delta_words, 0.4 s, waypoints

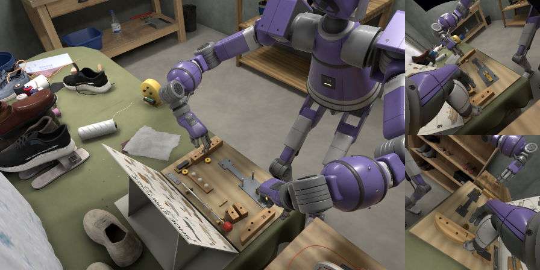R -70 778 785, 0 100 0, 68 0 -74, 47, tips 15 16 124, 24 78 125, 6 78 125, -10 40 66. L 146 723 468, 0 100 0, 53 0 -85, 48, tips 15 -15 124, 24 -78 126, 6 -78 125, -10 -40 66. Base. Camera 1595, -5 68 73, 100 8 0

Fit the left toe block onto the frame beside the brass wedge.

R down 38 cw 1 close 7t500506500i500495500m500497500r500500500 L right 0 tipaway 0 open 1t500500500i500499500m500500500r500500500 B500500500
